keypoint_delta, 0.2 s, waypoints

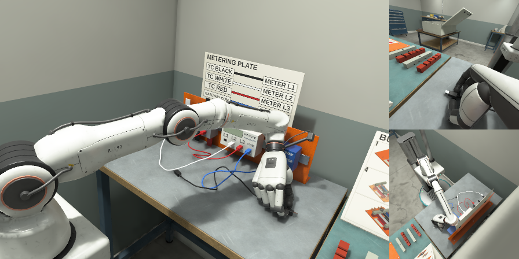R 344 594 709, 36 90 -24, -54 -1 -84, 10, tips 24 44 154, 25 89 157, 9 62 105, -14 57 94, -31 56 84. Base. Camera 596, 3 42 91, 100 -8 0

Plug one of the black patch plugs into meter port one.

R502498504499499497503499504t500499501i500500500m500501500r500500500l501501499 B500500500
